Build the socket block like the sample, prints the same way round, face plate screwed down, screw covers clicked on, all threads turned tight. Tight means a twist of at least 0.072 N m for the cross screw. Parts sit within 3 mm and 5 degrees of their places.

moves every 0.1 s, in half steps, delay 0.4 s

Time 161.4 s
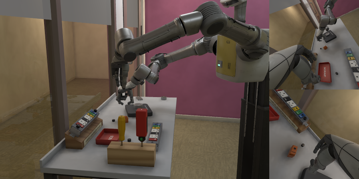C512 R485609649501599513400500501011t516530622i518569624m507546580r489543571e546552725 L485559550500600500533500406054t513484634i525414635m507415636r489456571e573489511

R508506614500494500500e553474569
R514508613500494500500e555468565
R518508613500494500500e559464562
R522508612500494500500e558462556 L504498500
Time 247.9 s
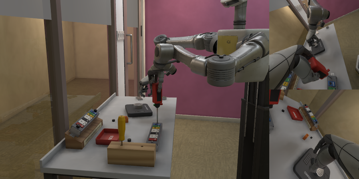C512 R518599657496599513406500465008t517533622i519568624m507547580r489543571e552521744 L529575598500600500535500406036t514477634i525424635m506425635r489453560e581537499

Lt499470492
L502502498t499471491
L502496498t499471491
L502496500500500500500t498471491
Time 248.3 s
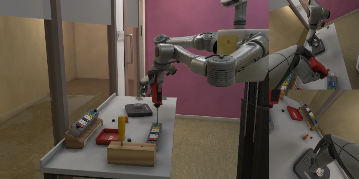C512 R518599657496599513406500465008t517533622i519568624m507547580r489543571e552521744 L529575598500600500536500407036t514476634i524423635m506425635r489453560e582537499

L502496500500494500500t498471492i500517496
L504496500500492500500t498471492
L504496500500494502500t498470491
L504490500t498471491m500514495
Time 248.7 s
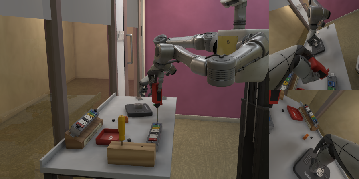C512 R518600657496599513406500465008t517533622i519568624m507547580r489543571e552521744 L529575598500600500536500407036t514476634i524423635m506424635r489453560e582537499

L504484500500502500500t498471492i498515496
L502470500500508500500t498471492
L501456494500512502500t498471492
L494442466500504502500t503472492i499514496
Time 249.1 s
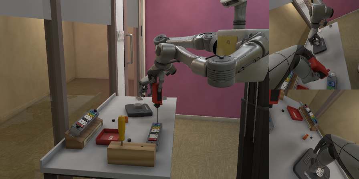C512 R518599657496599513406500465008t517533622i519568624m507547580r489543571e552521744 L529575597500600500542500409036t514477634i526424635m507424636r489453560e582538499

L489450435500488500500t502474493i499513497m499513495
L480470408500474498500t502474493
L475482396500468498500t502475493
L473488392500466500500t502475493
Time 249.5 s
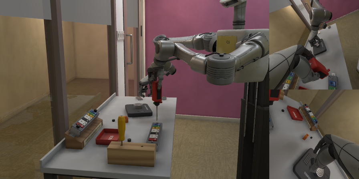C512 R518599657496599513406500465008t517533622i519568624m507547580r489543571e552521744 L529570596499600500537500407036t514477634i525424635m507424636r489453560e582535499

L475492394498466500500t502475493
L475492394498466500500t502474493e553478466
L477492394498464500500t503473493
L477492394498464500500t503473492
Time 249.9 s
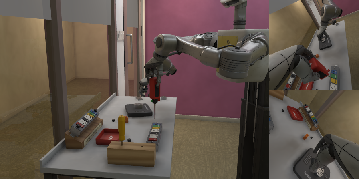C512 R518599657496599513406500465008t517533622i519568624m507547580r489543571e552521744 L524564577500600500554500416037t514477634i526424635m507424636r489453560e591529490

L475492396500466500500t503473492
L473492396500466502500t503473492
L475492396498466502500t503473492i498514496m500514495
L477492396498466500500t503473492
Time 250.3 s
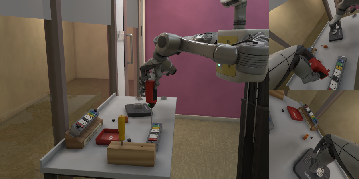C512 R518599657496599513406500465008t517533622i519568624m507547580r489543571e552521744 L518563554500600500574500433037t514477634i526424635m507424636r489453560e603524482

L477492396498466500500t503472492
L475496398498466500500t503472492
L476500404498466500500t503471492m499514495
L482502419498472500500t503471492
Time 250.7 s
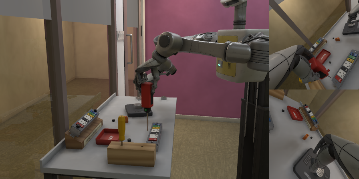C512 R518599657496599513406500465008t517533622i519568624m507547580r489543571e552521744 L512562532500600500588500453036t514477634i525424635m507424636r489453560e611522478

L486502441498480502500t503472492e498496500
L493500471t503472492e494496501
L499496492498496500500t503472492
Lt503472492
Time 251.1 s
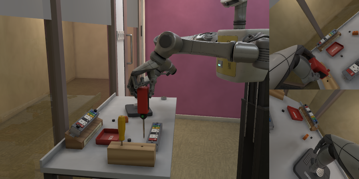C512 R518599657496599513406500465008t517533622i519568624m507547580r489543571e552521744 L506562508500600500597500478036t514477634i525424635m507424636r489453560e615521477

Lt503472492
Lt503472492
Lt503472492
L502496504t503472492
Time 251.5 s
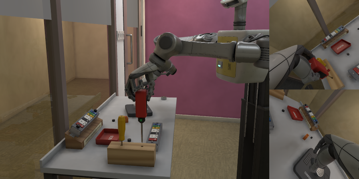C512 R518599657496599513406500465008t517533622i519568624m507547580r489543571e552521744 L505563504500600500598500483036t514477634i525424635m507424636r489453560e616520477

L503496506t503472492
L503494506500498500500t503472492
Lt503472492
Lt503472492
Lt503472492
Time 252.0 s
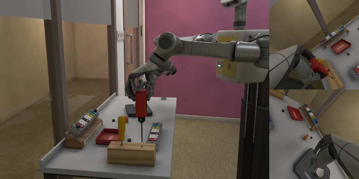C512 R518599657496599513406500465008t517533622i519568624m507547580r489543571e552521744 L505563504500600500598500482036t514477634i525424635m507424636r489453560e616520477

Lt503472492
Lt503472492
Lt503472492
Lt503472492
Lt503472492
L504500502500500502500t503472492
L506512499500500504500t503472492
L506520497500500504500t503472492
L506520499t503472492
L504516502500500502500t504472492
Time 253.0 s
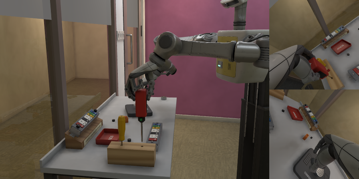C512 R518599657496599513406500465008t517533622i519568624m507547580r489543571e552521744 L505563505500600500599500483036t514477634i525424635m507424636r489453560e615520477

L502516502t504472492
L502522502t504472492
L502534504t504472492
L502548504t504471492
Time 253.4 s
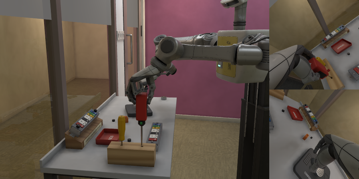C512 R518599657496599513406500465008t517533622i519568624m507547580r489543571e552521744 L506567504498600500599502483036t514477634i525424635m507424636r489453560e617522476

L502568502t503470492i499515497m499515495
L498568498t503469491
L500532498t503469491i498515496
L506512503t503471491
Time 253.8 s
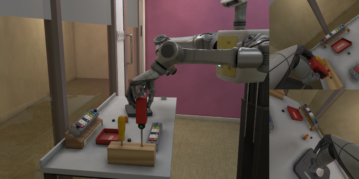C512 R518599657496599513406500465008t517533622i519568624m507547580r489543571e552521744 L506570504497600500599503483036t514477634i525424635m507425635r489453560e618524476

Lt503472492i498514496m499515494
Lt503472492
Lt503472493m499514495
Lt503472492
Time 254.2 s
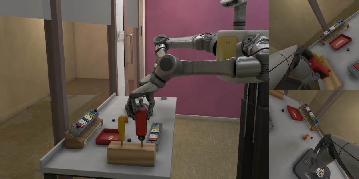C512 R517600656496599513406501465008t517533622i519568624m507547580r489543571e552521744 L505583504498600500599502483036t514477634i525424636m507424636r489453560e618530477

Lt503472492
L502498502t502476494i499512497m500512496
Lt501490498i500505499m500505498
Lt500501500i500499500m499500500
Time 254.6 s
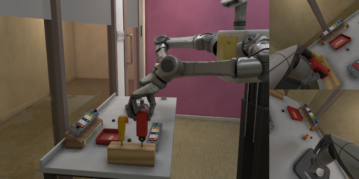C512 R518599657496599513406500465008t517533622i519568624m507547580r489543571e552521744 L506583504498600500599502483036t514477634i525424635m507425636r489453560e618530477

Lm500499500
Li500499500m500499500
Lt500500499i500499500m500499500
Lt500501500i500498500m500498500
Lt499505500i500495500m500494500r500501502
Lt499507500i500492500m500491500r500503506
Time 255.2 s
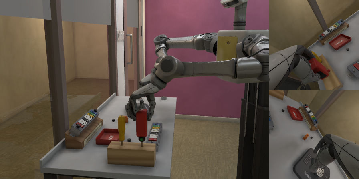C512 R518599657496599513406500465008t517533622i519568624m507547580r489543571e552521744 L506583504498600500599502483040t514479634i525423636m506423636r489453560e618530477

Lt499508500i500490500m500490500r500503507
Li500492500m500492500r500502507
Lm500496499r500501505
hold
Lr500500502
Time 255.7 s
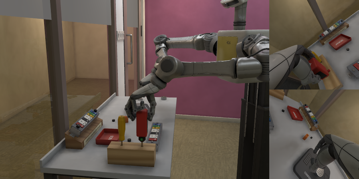C512 R518599657496599513406500465008t517533622i519568624m507547580r489543571e552521744 L506583504498600500599502483057t513486634i525414636m506413636r489456566e618530477

L502496502
L502476502
L502450502500500498500
L502432504
L501428508500498498500t500499500i500501500m500501500
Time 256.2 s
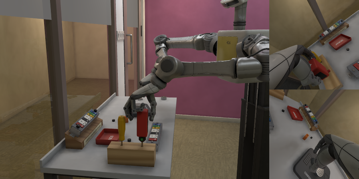C512 R518599657496599513406500465008t517533622i519568624m507547580r489543571e552521744 L506583504498600500599502483064t512489634i525409636m507409635r489457571e618530477

L495446529500486498500t501495500i500504500m500504500
L488470556500472498500t501492500i500507500m500508500
L482510576500462498500t502490500i500510500m500510500
L481544586500458500500t502489500i500511500m500511500
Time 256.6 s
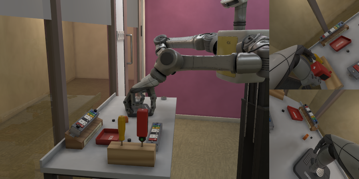C512 R518599657496599513406500465008t517533622i519568624m507547580r489543571e552521744 L506575504498600500599502483064t512489634i525409636m507409635r489457571e617526476

L481566588500458500500t500497500i500504500m500503500
L481574584500458500500t500492499i500505499m500504499r500500499
L482574582500458500500t500501500i500503500m500502500r500500501
L482574582500458500500t500498500i500504500m500504500r500500501e430568566
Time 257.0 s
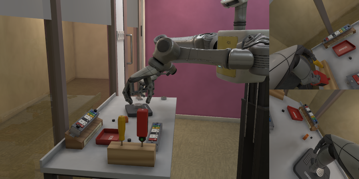C512 R518599657496599513406500466008t517533622i519568624m507547580r489543571e552521744 L503569514500600500600500501049t513482634i525417636m506417635r489457571e611527479

L482576582498458500500t500497500i500501500m500501500r499500500e429566576
L482576582498460500500t501485497i499506498m500506498r500500497e432568583
L482576582500460500500t500500501i500501500m500501500r500500499e439568589
L482572578500462500500t499500500i500501500e443560592
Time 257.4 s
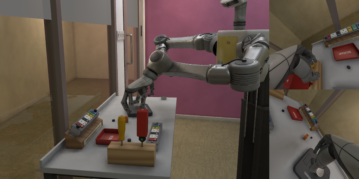C512 R518599657496599513406500465008t517533622i519568624m507547580r489543571e552521744 L499584532500600501595500532034t515474634i525424635m506424635r489457571e597541488

L487560566498468500500t499506501i501498501r500500502e454546583
L491546549498474500500m500499501r500500501
L497524526500486502500
L501508510i500499500
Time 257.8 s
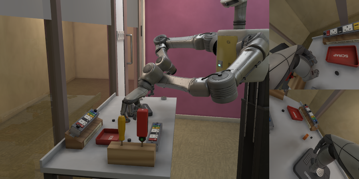C512 R518599657496599513406500465008t517533622i519568624m507547580r489543571e552521744 L495600549500600501581500559022t516467633i525429634m506428634r489457570e584555505

hold
L502498498500500500500
hold
hold
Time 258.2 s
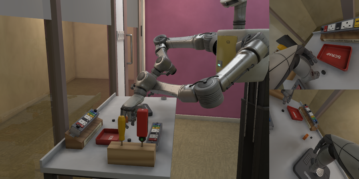C512 R518599657496599513406500465008t517533622i519568624m507547580r489543571e552521744 L492611560500600500569500573030t515472634i526427635m506426635r489457571e577563518

hold
hold
hold
hold
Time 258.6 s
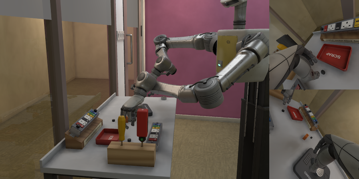C512 R518599657496599513406500465008t517533622i519568624m507547580r489543571e552521744 L492611560500600500568500573030t515472634i526426635m506426635r489457571e577563519

L504516496
L503534494
L504542496
L502542498
L502542500
L502542500e501512512
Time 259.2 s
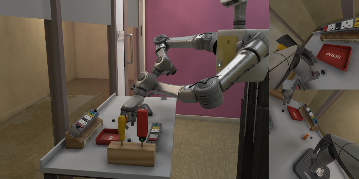C512 R518599657496599513406500465008t517533622i519568624m507547580r489543571e552521744 L492613559500600500569500573030t515472634i526426635m506426635r489457571e578565519

L504540500500498500500e501510510
L502534500
L504522500500500500500
hold
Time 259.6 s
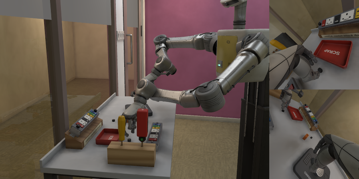C512 R518599657496599513406500465008t517533622i519568624m507547580r489543571e552521744 L492621559500600500569500573030t515472634i526426635m506426635r489457571e579568520

hold
Lt500499500i500501500m500502500
Lt501496500i500505500m500505500
Lt501493500i500508500m500508500
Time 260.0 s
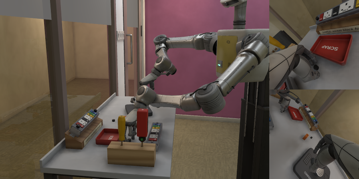C512 R518599657496599513406500465008t517533622i519568624m507547580r489543571e552521744 L492628559500600500568500573030t515472634i526426635m506426635r489457571e579570522

Lt502490500i500510500m500510500
Li500505500m500505500
Lt500498501i500505500m500504500
Lt500499499i499502499m500501499
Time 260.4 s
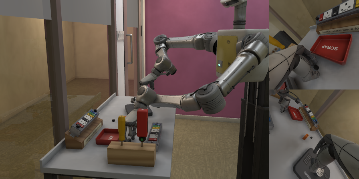C512 R518599657496599513406500465008t517533622i519568624m507547580r489543571e552521744 L492628559500600500568500573025t515470634i526429635m506430635r489457571e579570522

Lt500494498i499505498m500504498r500500498
Lt501488495i498506497m500505497r500500497
Lt501487496i499506498m500505498r500500497
Lt501487496i499507498m500505498r500500497
